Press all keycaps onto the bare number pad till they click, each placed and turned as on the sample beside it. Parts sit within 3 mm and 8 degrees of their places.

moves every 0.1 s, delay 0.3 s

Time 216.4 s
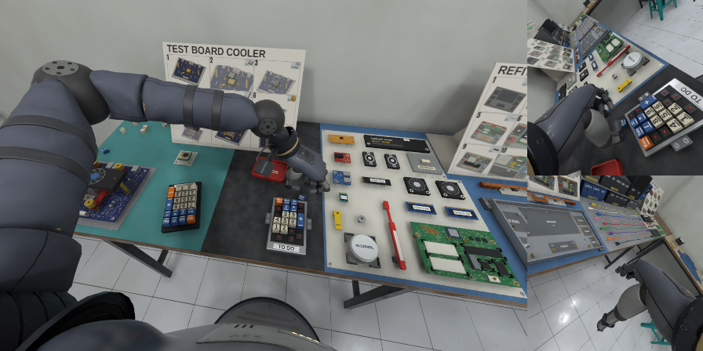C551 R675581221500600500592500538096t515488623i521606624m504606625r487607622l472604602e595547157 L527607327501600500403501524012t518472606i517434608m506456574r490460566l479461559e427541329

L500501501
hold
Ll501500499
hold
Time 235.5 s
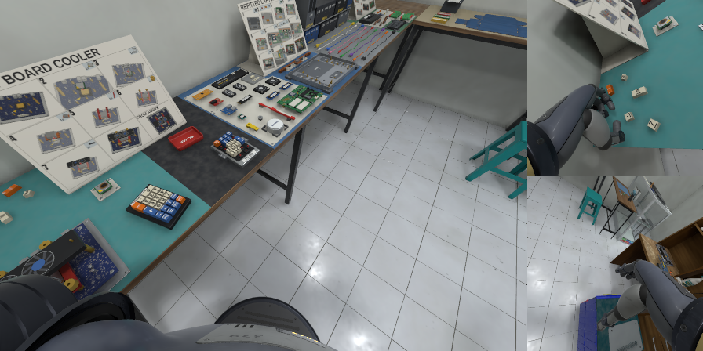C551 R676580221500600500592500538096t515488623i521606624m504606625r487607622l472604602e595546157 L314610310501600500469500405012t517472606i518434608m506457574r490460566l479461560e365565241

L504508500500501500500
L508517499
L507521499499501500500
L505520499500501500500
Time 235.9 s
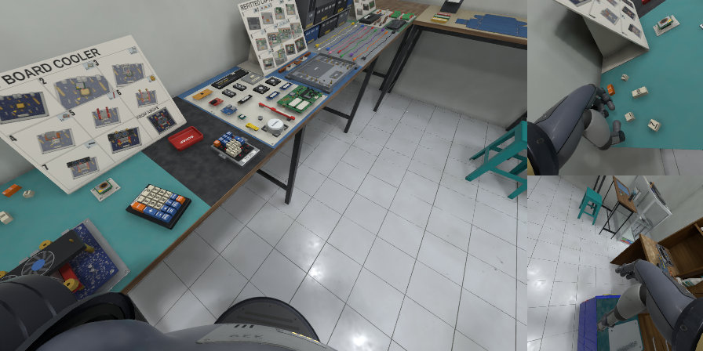C551 R676580221500600500592500538096t515488623i521606624m504606625r487607622l472604602e595546157 L314610310500600500469500405012t517472606i518434608m506457574r490460566l479461560e365565241

L502515500
L501509500t500496500i500504500
L500504500t500495500i500505500
Li500505500
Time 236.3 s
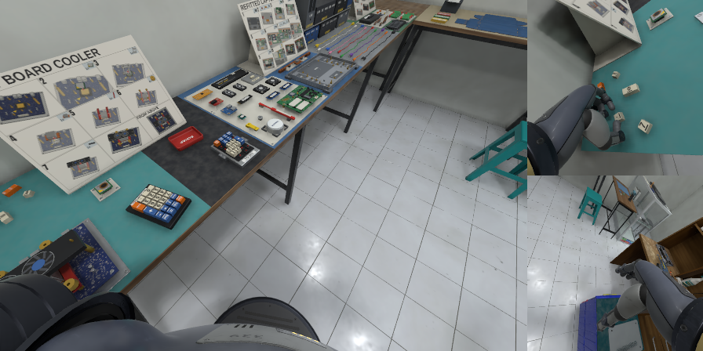C551 R676580221500600500592500538096t515488623i521606624m504606625r487607622l472604602e595546157 L317618310500600500468500405012t517472606i518434608m506457574r490460566l479461560e366568239

Li501505500
L500500500i501505500
Lt500502500i500501499
Lt501499498i501503497m500500498r500500498l500499498
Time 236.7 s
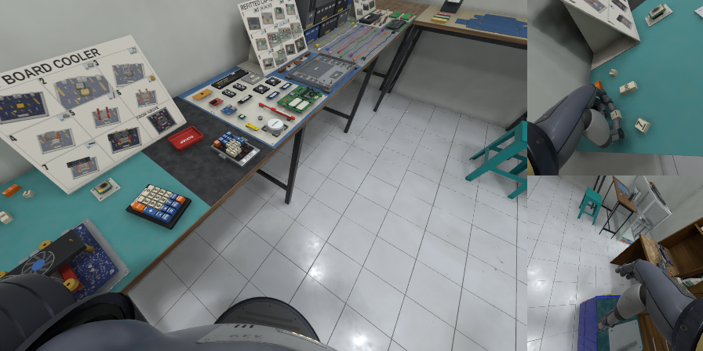C551 R676580221500600500592500538096t515488623i521606624m504606625r487607622l472604602e595546157 L317620310500600500467500405005t517468606i518439608m507457574r490460566l479461560e366569239

Lt501498498i500502498m500500497r500500497l501500497
Lt501496499i501504499m500500497r500500497l501500497
L500499500i500504499m500500497r500500497l501500497
L500496500m500500497r500500497
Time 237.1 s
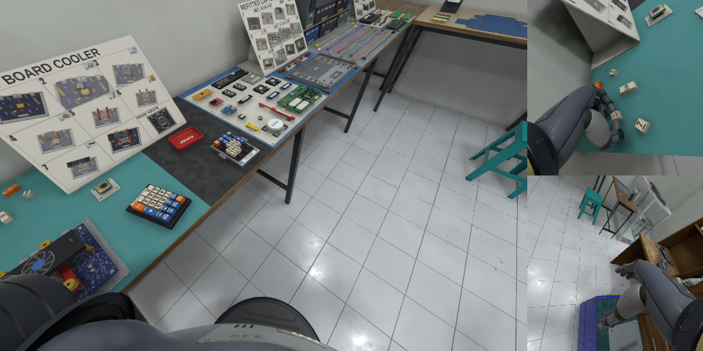C551 R676580221500600500592500538096t515488623i521606624m504606625r487607622l472604602e595546157 L317620310500600500467500405005t518469606i519441607m507457573r490460565l479461559e366569239

L500491500t500497498m500500497r500500497l500500498
L502482500m500500497r500500497l500500498
L505474501500501500500
L518471504499502500500m500500497r500499498l500499498
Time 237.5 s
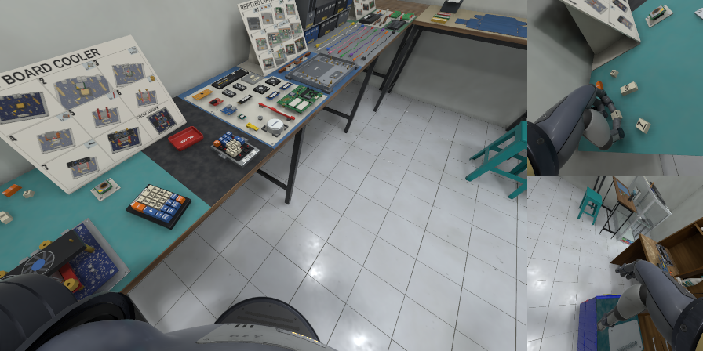C551 R676580221500600500592500538096t515488623i521606624m504606625r487607622l472604602e595546157 L317619310500600500468500405005t518468607i518440608m507456569r490460561l479461555e366568239

L533473507499503500500
L547482509500503500500e507508477
L557492511500503500500m500499499r499499499l500499499e508512478
L561498512500503500500
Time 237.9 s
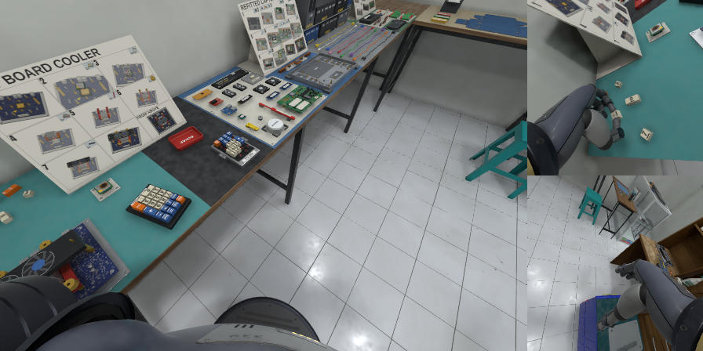C551 R676580221500600500592500538096t515488623i521606624m504606625r487607622l472604602e595546157 L322608311500600499466500406005t518468606i518440608m507456566r490459558l479460553e366566236

L562500512500503499500
L562500513500503499500
L562500513500504499500e503504494
L562501512501504499500e502504498
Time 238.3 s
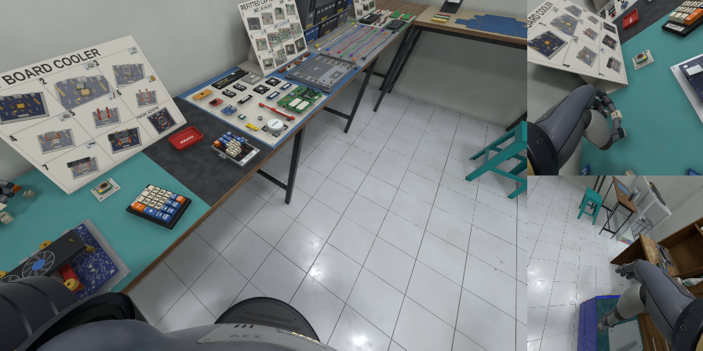C551 R676580221500600500592500538096t515488623i521606624m504606625r487607622l472604602e595546157 L346605315499600499462499408005t518468606i518440608m507456564r490458557l478459552e369570227

L562500513501503499500e499499503
L562500513500503499500e496496507
L562500513500504499500e494494513
L561500514500503500500e492491520
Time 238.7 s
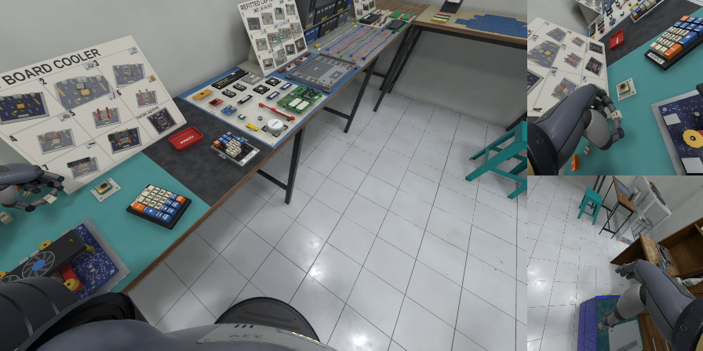C551 R676581221500600500592500538096t515488623i521606624m504606625r487607622l472604602e595547157 L373605321499600500457499410005t518468606i518440608m507456564r490458557l478459552e370571223

L560500516500503500500e491488530
L559500520500503499500e490484540
L558500525501503499500e490478549
L556500529500503499500e493473559
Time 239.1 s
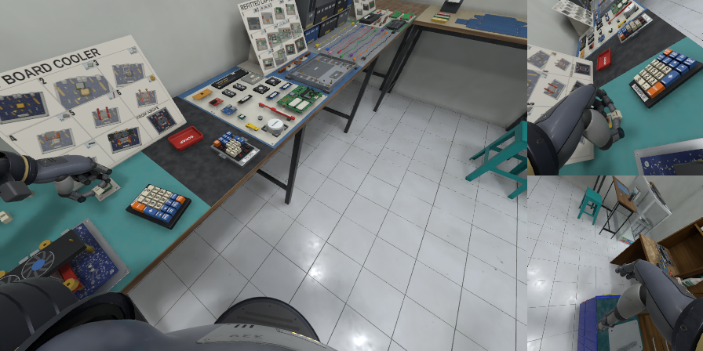C551 R676580221500600500592500538096t515488623i521606624m504606625r487607622l472604602e595546157 L400605326499600499453499412005t518468606i518440608m507456564r490458557l478459552e367567229

L555500531500504499500
L554499532501503500500t499498498r500499500
L554500531501503500500
L554500532500503500500
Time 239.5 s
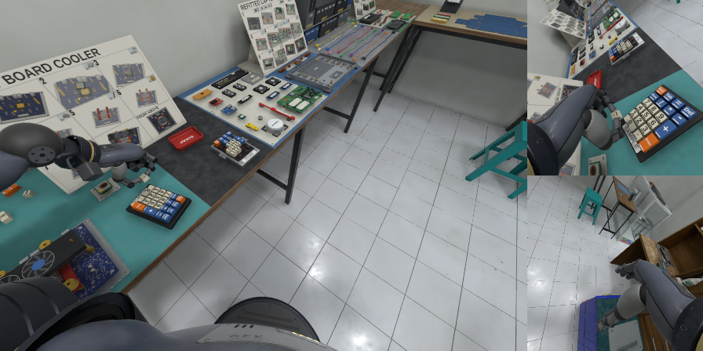C551 R676580221500600500592500538096t515488623i521606624m504606625r487607622l472604602e595546157 L425605337500600499448499414005t518468606i518440608m507456564r490458557l478459552e364558250

L554500533500503499500e530470566
L554499533501503499500
L554499532501503500500
L553501531501503500500
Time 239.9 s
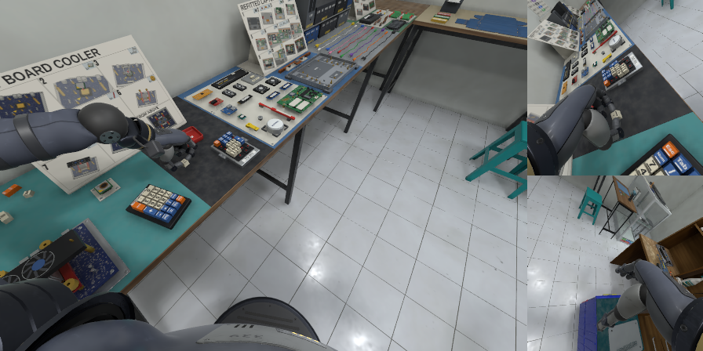C551 R676580221500600500592500538096t515488623i521606624m504606625r487607622l472604602e595546157 L448605351499600499444499417005t518468606i518440608m507456564r490458557l478459552e370544280

L551503530501503499500e546492545
L544507526500502499500
L534510522500502500500
L523511516
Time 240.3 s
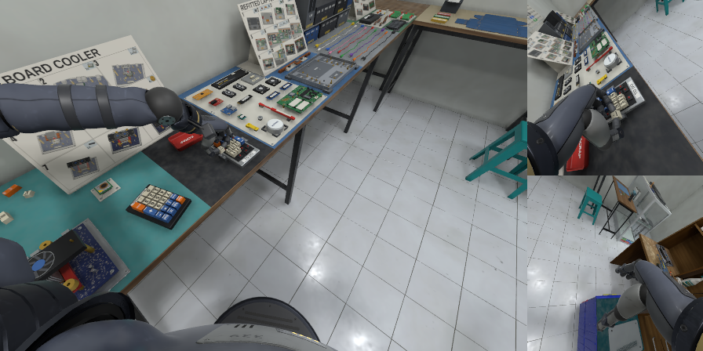C551 R675581221500600500592500538096t515488623i521606624m504606625r487607622l472604602e595546157 L472605364499600499440499420005t518468606i518440608m507456564r490458557l478459552e387536305

L515509510
L507505505501500499500
hold
hold
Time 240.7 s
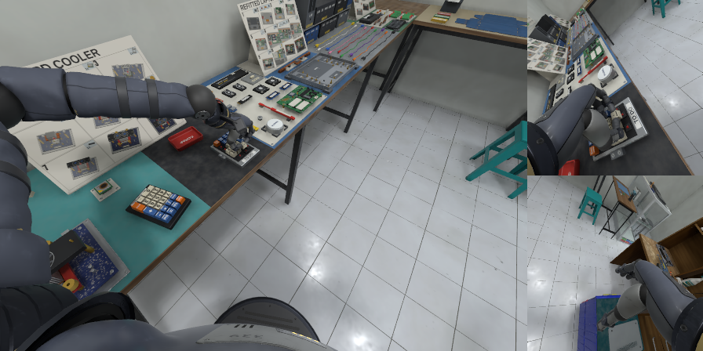C551 R675581221500600500592500538096t515488623i521606624m504606625r487607622l472604602e595547157 L485610372499600499438499422005t518468606i518440608m507456564r490458557l478459552e402535317

hold
L500500500
hold
hold
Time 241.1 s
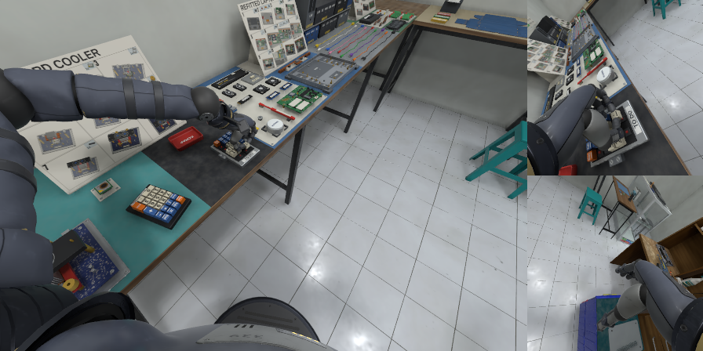C551 R676581221500600500592500538096t515488623i521606624m504606625r487607622l472604602e595547157 L487611373500600500438500422005t518468606i518440608m507456564r490458557l478459552e404537319

hold
L499505499500501500500
L499510499500502500500
L499510499t499498499i501505497
L500507500
L500504500
L500502500i501504498
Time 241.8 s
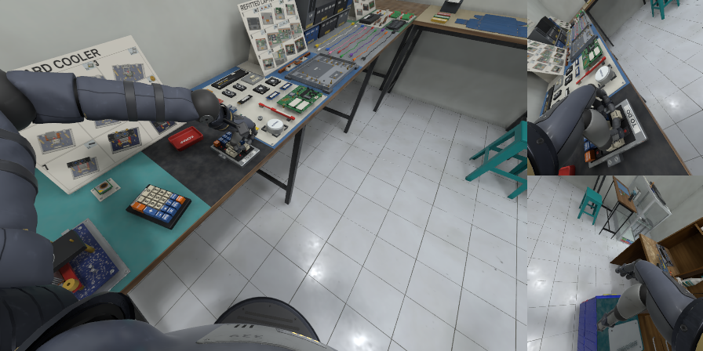C551 R676581221500600500592500538096t515488623i521606624m504606625r487607622l472604602e595547157 L487613373500600500437500423005t518468606i518440608m507456564r490458557l478459552e404538319

Lt500499499i500501499
Lt500501500i500499500
Lt500502500i500498500
L500499500t500501500i500499500
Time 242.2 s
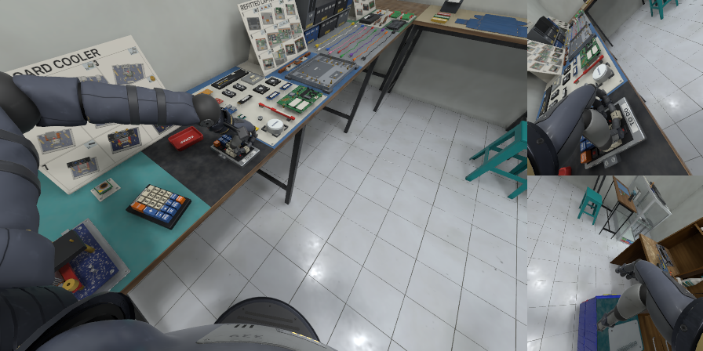C551 R675581221500600500592500538096t515488623i521606624m504606625r487607622l472604602e595547157 L487615373500600500436500423005t517468607i518440608m507456564r490458557l478459552e404539319

L500494500t500502500i499498500
L498488498499500501500t500508501i499492500m500501504r500501503l500501502
L491487490494500506500t499511501i498488499m500500506r500502504l500501503e500485497
L484491483489500510500t499508501m500501507r500501503e501483497
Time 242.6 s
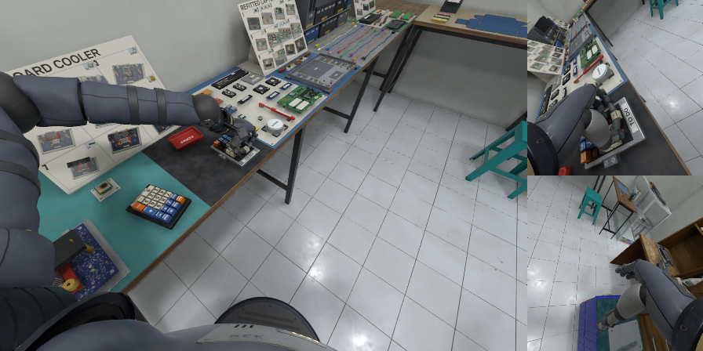C551 R676581221500600500592500538096t515488623i521606624m504606625r487607622l472604602e595546157 L487615373500600500436500423007t517469606i518438608m507456564r490458557l478459552e404539319

L488495487491501507500t499503499m500500505r500500502l501502503e501488498
Li500499500m500500504r500500502l501502503e501497500
Lt500500499r500500502l501501503
L500500500r500500502
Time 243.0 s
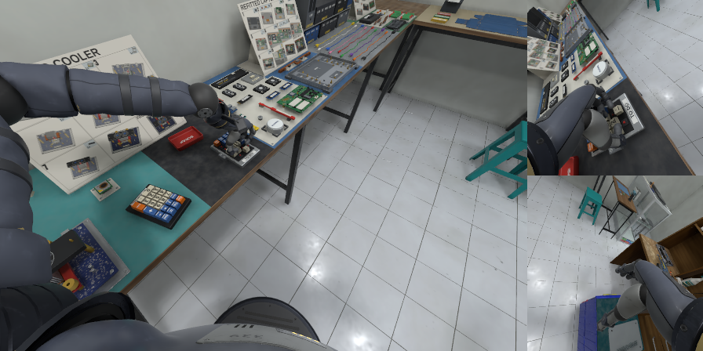C551 R675580221500600500592500538096t515488623i521606624m504606625r487607622l472604602e595546157 L483610368492599492437489423022t517479607i517428608m507456570r490459561l478460554e403534318

Lr500500502l500500502
Lr500500502
hold
Lr500501501l500499501
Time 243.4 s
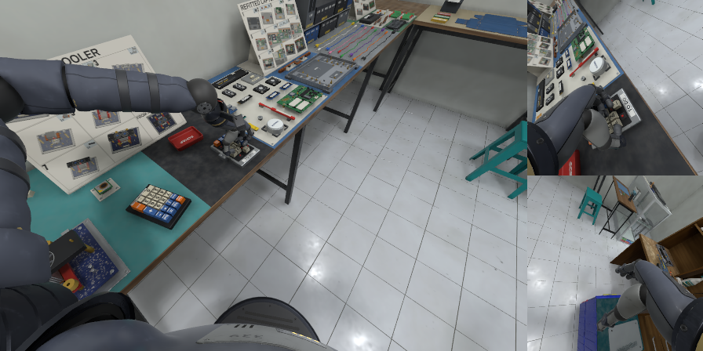C551 R676580221500600500592500538096t515488623i521606624m504606625r487607622l472604602e595546157 L481610367490599488437485424023t516479606i517427607m507456574r490459564l479461558e403533318

L500501500
L500504500499499500500
L500508500
L500511500
L500513499
L498515498500500501500
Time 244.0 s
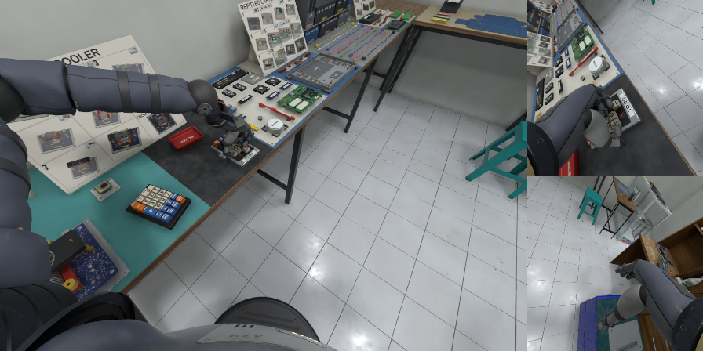C551 R676580221500600500592500538096t515488623i521606624m504606625r487607622l472604602e595546157 L481611367490599488437484424023t516479606i517427607m507456574r490460566l478461560e404533318

L497518497
L497517497i499497504
Li499496506
Li498495507
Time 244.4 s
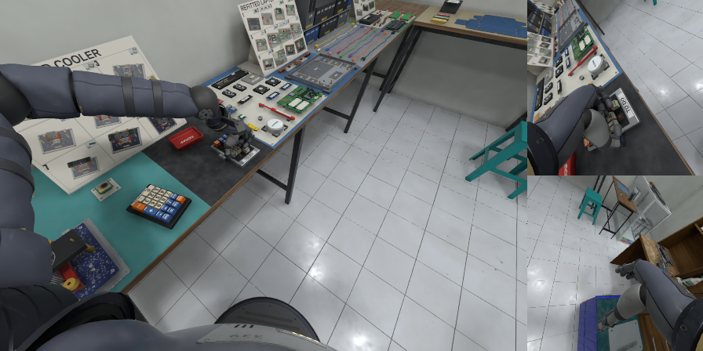C551 R676581221500600500592500538096t515488623i521606624m504606625r487607622l472604602e595547158 L482613368491599490437487423022t516479606i517429604m507456574r490460566l478461560e404535319

Li498494508
L497513496i498493508
L497503497i498492508
L498492499497500502500t501496500i499500505
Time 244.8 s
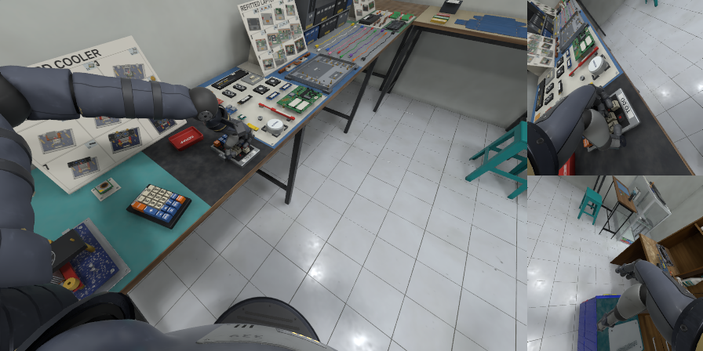C551 R675581221500600500592500538096t515488623i521606624m504606625r487607622l472604602e595547158 L482613368492599491437488423021t516479606i517430604m507456574r490460566l478461560e403535319

L499487504504499497500t501495500i501505501
L497485507511497492500i501507498e484498489
L483486497509495493500t500497500e475496481
L467488485503493497500i500502499e468498474
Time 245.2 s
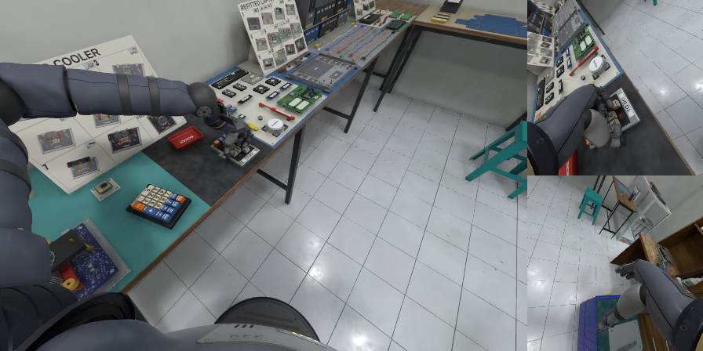C551 R675580221500600500592500538096t515488623i521606624m504606625r487607622l472604602e595546157 L481610367492599490437487423021t517477606i516427611m507456574r490460566l478461560e403534318

L454493477500492500500
L446497474500490500500t500502500i500502499
L443500472500489500500t500499499i500504498m500500498r500500499l501500498
L443500471499489500500t500500499i500501500m499500500r500499500l501500500
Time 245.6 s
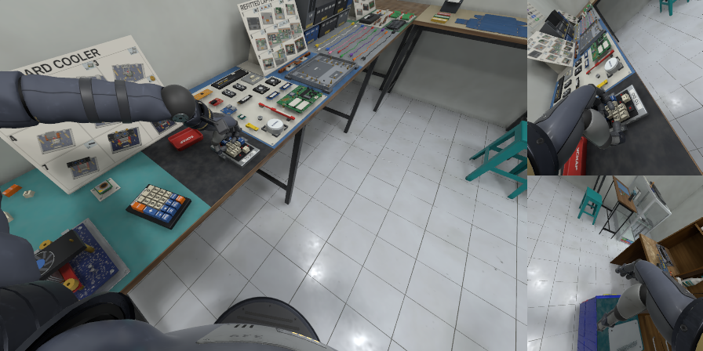C551 R675581221500600500592500538096t515488623i521606624m504606625r487607622l472604602e595547157 L472605365500600500444500417014t517473606i517434608m507456574r490460566l478461560e392534310

L443500471499490501500t500497499i500502499m500500499r500499499l501500499
L443500472499490501500t501499501i500498501m500500501r500500501l500500501
L443500472499490501500m500500501
L443500472500490500500t500500501
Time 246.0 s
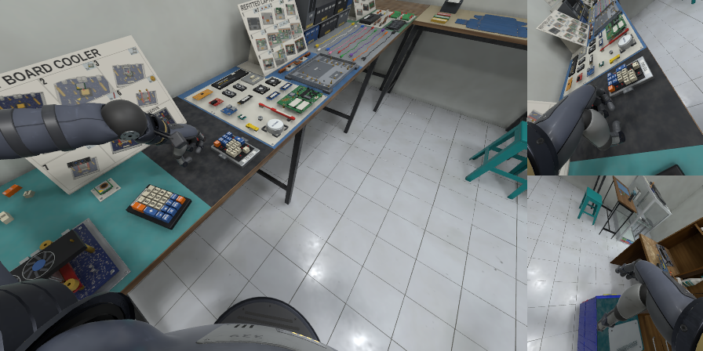C551 R676581221500600500592500538096t515488623i521606624m504606625r487607622l472604602e595547157 L448605353501600500458500409012t517473605i518436607m506456573r490460565l479461559e374540289

L443500472500489500500e494538433
L443501472499489501500
L444501472499490500500
L442501472499490500500
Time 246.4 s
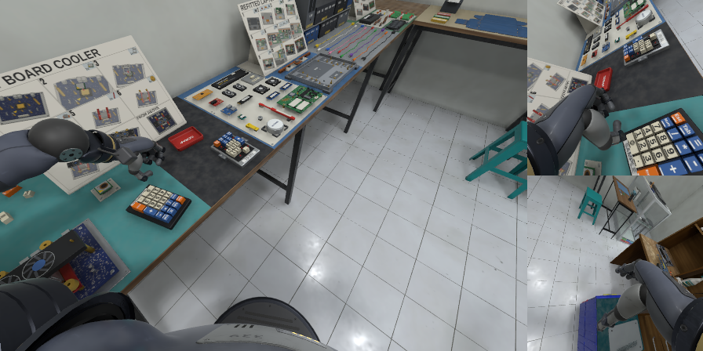C551 R676581221500600500592500538096t515488623i521606624m504606625r487607622l472604602e595547157 L423605341500600500472500404012t518472607i518434608m506456574r490460566l479461560e364553260

L442500473499489501500e514522452
L443500472499489501500e516519458
L443500473500489500500e516513463
L443500473500489500500e515508469
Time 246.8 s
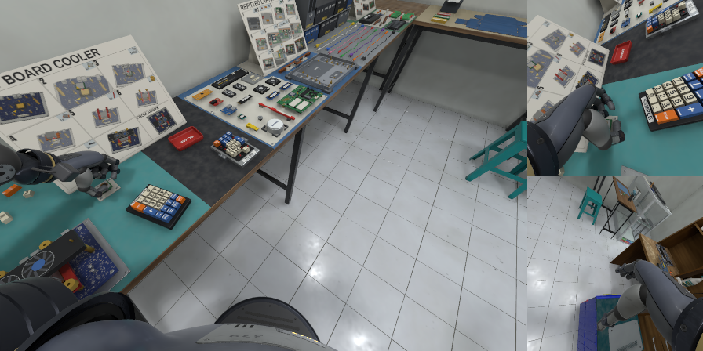C551 R676580221500600500592500538096t515488623i521606624m504606625r487607622l472604602e595546157 L399605329501600500487500401012t517472607i518434608m506456574r490460566l479461560e366566234

L442500477500490501500e511505480
L441500485500490501500e505501490
L444500499499490500500e496497506
L448500513499490500500e490496519
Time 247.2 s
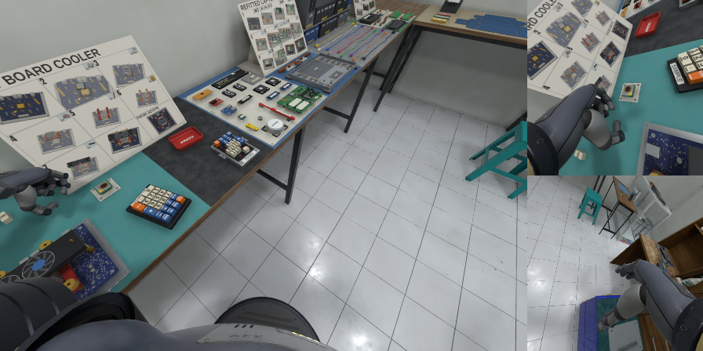C551 R676581221500600500592500538096t515488623i521606624m504606625r487607622l472604602e595547157 L374605318501600500504500400012t517472607i518434608m506456574r490460566l479461560e373573217

L453501525500491501500e486493529
L459503531500492501500e485490534
L465505530500492501500e487490533
L470508526500493501500
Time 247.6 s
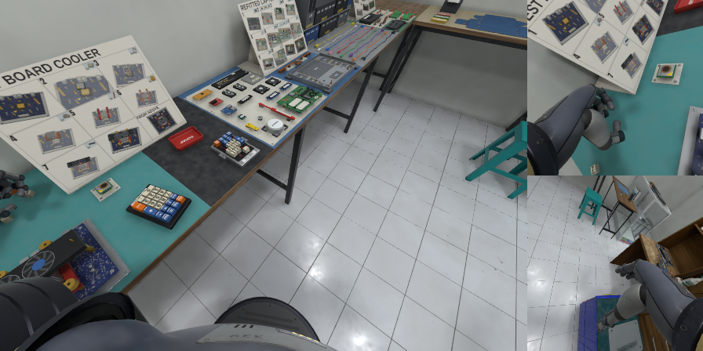C551 R676580221500600500592500538096t515488623i521606624m504606625r487607622l472604602e595547157 L350605319501600499518499402012t517472607i518434608m506456574r490460566l479461560e373572218

L478509519500495501500
L486509513501496501500
L494505507
hold
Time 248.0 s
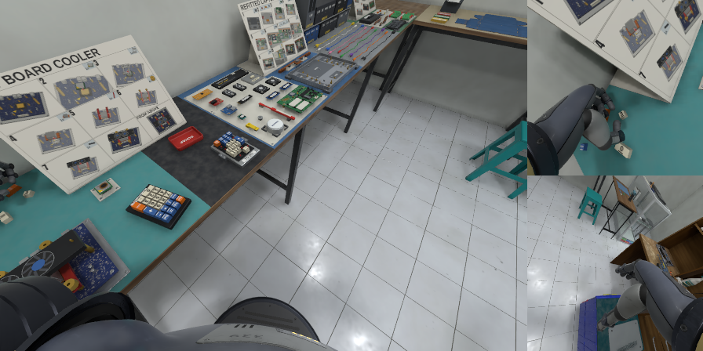C551 R676580221500600500592500538096t515488623i521606624m504606625r487607622l472604602e595546157 L335607330501600499529499404012t517472607i518434608m506456574r490460566l479461560e367568231

L500500501
L500500500
hold
hold
L502508501
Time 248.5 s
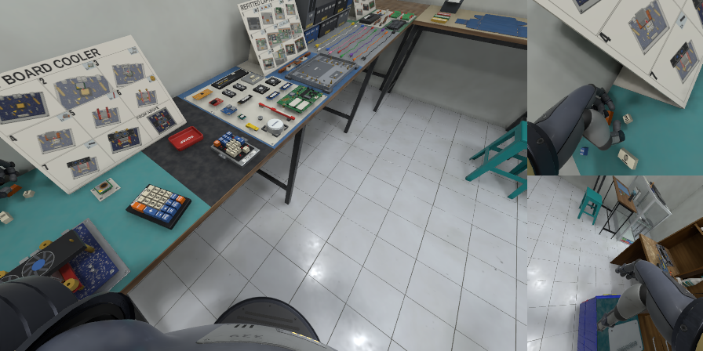C551 R676580221500600500592500538096t515488623i521606624m504606625r487607622l472604602e595546157 L333609333500600500531500405012t517472607i518434608m506456574r490460566l479461560e366567235

L504517501
L503522501
L502521501t500496500i500504500
L501516501t500495500i500505500e501505501
L500510500i500505500
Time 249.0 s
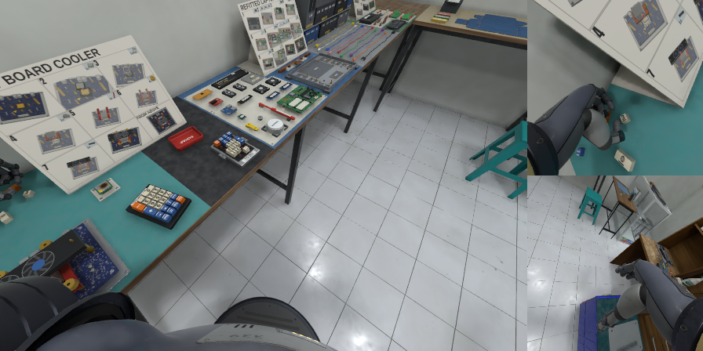C551 R676580221500600500592500538096t515488623i521606624m504606625r487607622l472604602e595546157 L333613333500600500531500405012t517472607i518434608m506456574r490460566l479461560e366567235

L500504500i500505500
Li501505500
Lt500501499i500502499r500500499l500500499
Lt501498498i501503497m500500497r500500497l500500497
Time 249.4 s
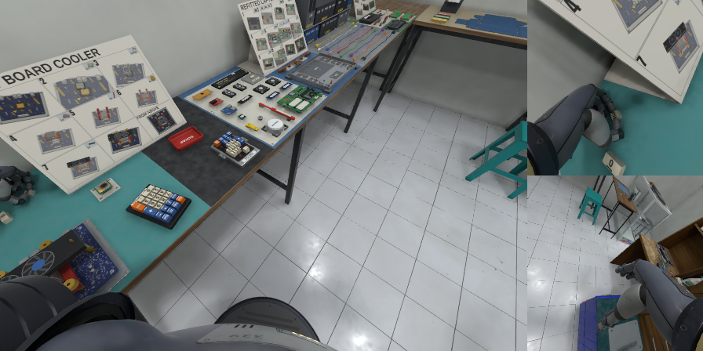C551 R676580221500600500592500538096t515488623i521606624m504606625r487607622l472604602e595546157 L334620333500600500531500405005t517468607i518438608m506456574r490460566l479461560e367568235

Ll501500497
Lt501496498i501504498m500500497r500500497
Lm500500497r500500497l501499498
L500496500m500500497l500500498
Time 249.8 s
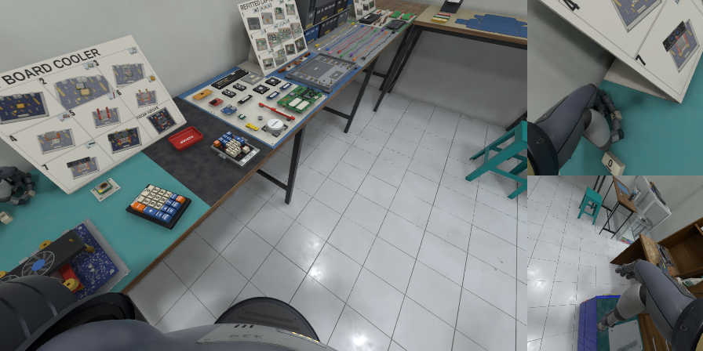C551 R676580221500600500592500538096t515488623i521606624m504606625r487607622l472604602e595546157 L334620333500600500531500405005t517469606i518440608m506456573r490460565l478461559e366568235

L500491500t499497499m500500497r500500497l500500498
L501482499m500500497l500500498
L504474497500499500500
L513470490500497500500m500500497r500499498l500499498
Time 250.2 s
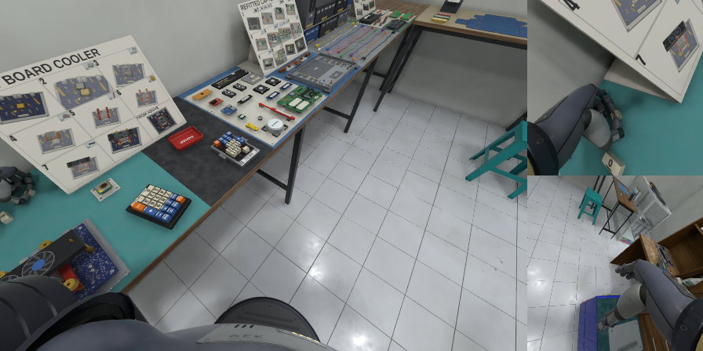C551 R676580221500600500592500538096t515488623i521606624m504606625r487607622l472604602e595546157 L334619333500600500531500405005t518468606i518440608m506456569r490460561l479460555e366568235

L524472481500496500500e506506480
L535482472500495500500e511510469
L543492468500495500500m500499500r500498499e514510465
L549498470499495500500e515510467
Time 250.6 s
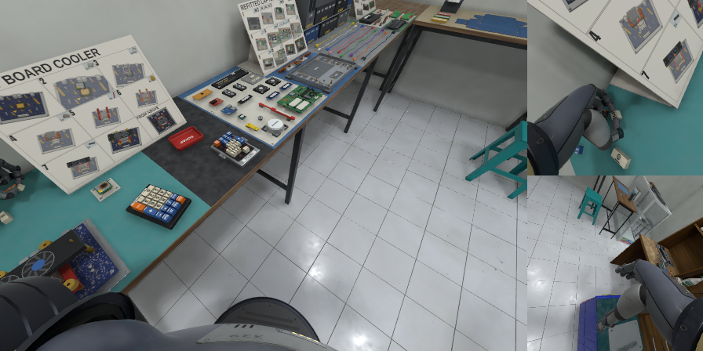C551 R676580221500600500592500538096t515488623i521606624m504606625r487607622l472604602e595546157 L337610331500600500533500406005t517468606i518440608m506456566r490460559l479460553e367567232

L553500478499494499500e512507476
L557501494500494499500e504502493
L560501509500494499500e494497512
L560500522499494499500e484492533
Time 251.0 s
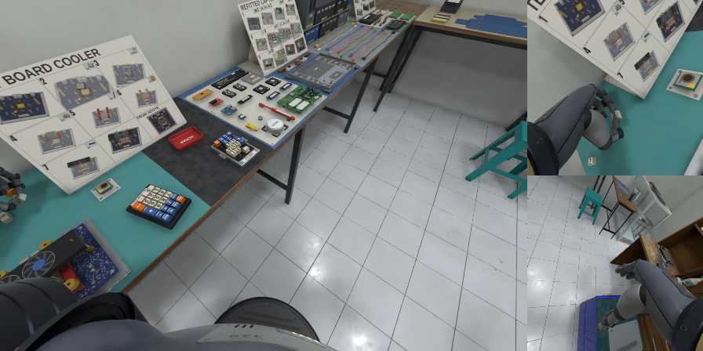C551 R676580221500600500592500538096t515488623i521606624m504606625r487607622l472604602e595547157 L354605319499600500540500408005t517468606i518440608m506456565r490458557l478459552e372572218

L558500528499494500500e479486549
L556501531500494500500e479479560
L556500530500494499500e483470570
L557499530500494499500
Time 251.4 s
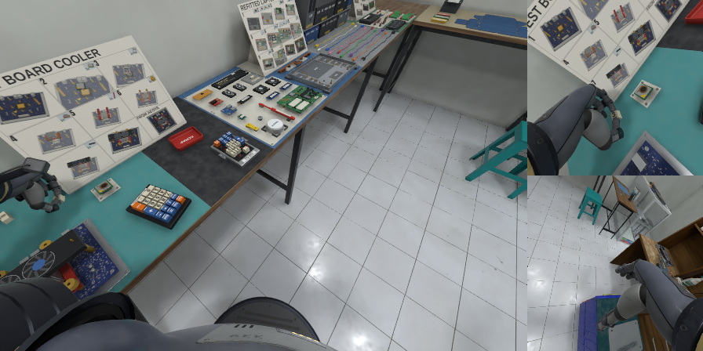C551 R675581221500600500592500538096t515488623i521606624m504606625r487607622l472604602e595547157 L379605321500600500549500413005t517468606i518440608m506455565r490458557l478459552e371571222

L557500530500494500500
L557500530500494500500
L557500531500494499500
L557500530500494499500
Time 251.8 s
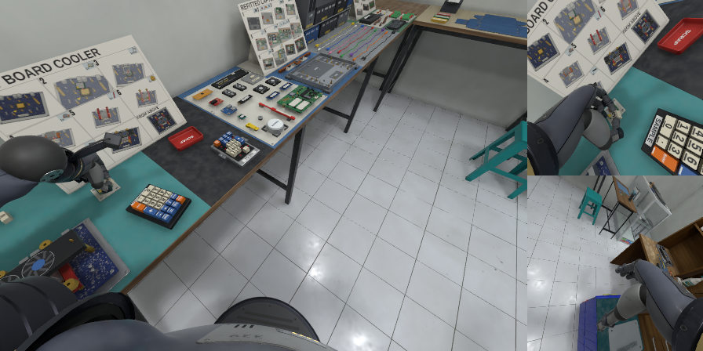C551 R676580221500600500592500538096t515488623i521606624m504606625r487607622l472604602e595546157 L403605333500600500556500417005t517468606i518440608m506455565r490458557l478459552e364558252

L557499530500494499500
L558499530500494499500
L558499530500494500500
L557499530501494500500
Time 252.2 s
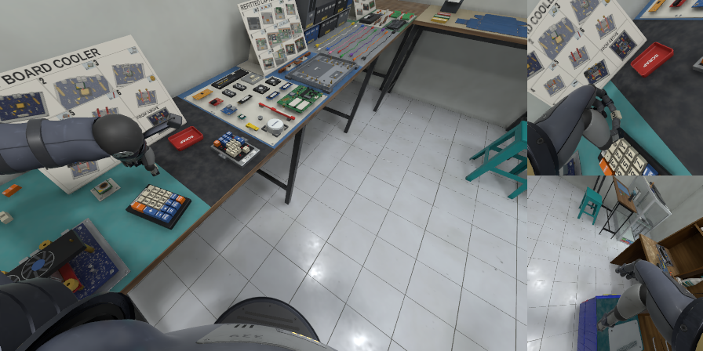C551 R676580221500600500592500538096t515488623i521606624m504606625r487607622l472604602e595546157 L427605346499600499563500423005t517468606i518440608m506455565r490458557l478459552e374540289

L557500530501494500500e560492542
L556502529500494499500e563492535
L553503528500495499500e560499528
L545507524500496500500e550505520
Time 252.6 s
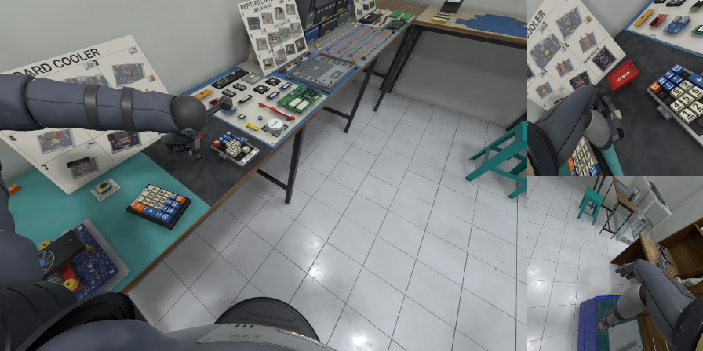C551 R675580221500600500592500538096t515488623i521606624m504606625r487607622l472604602e595546157 L452605359500600500571500429005t517468606i518440608m506455565r490458557l478459552e397534314

L536510519501496500500
L525511513501497499500
L516510509501498499500
L508506505
